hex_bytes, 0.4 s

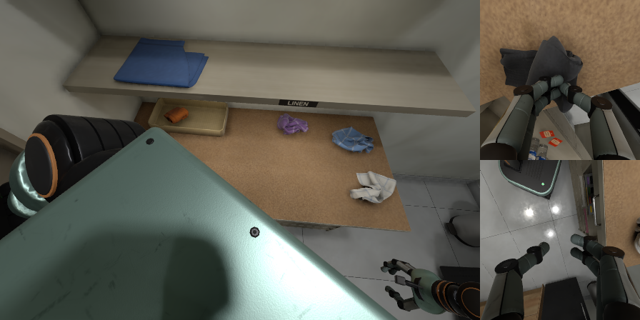R 448 646 -63, -5 99 9, 27 -7 96, 32, tips 0 -25 145, 12 24 147, -12 24 146. L -234 780 261, -11 99 -2, 83 8 -55, 0, tips 0 8 144, 12 -3 146, -12 -5 147. Base. Head 40 62. Camera 1633, 0 88 47, 100 0 0

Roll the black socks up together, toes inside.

7FC7FD801800800800BE7800800800800800800800800800803899835A5E8897C7FFF800800800800800800800800800800800800800800
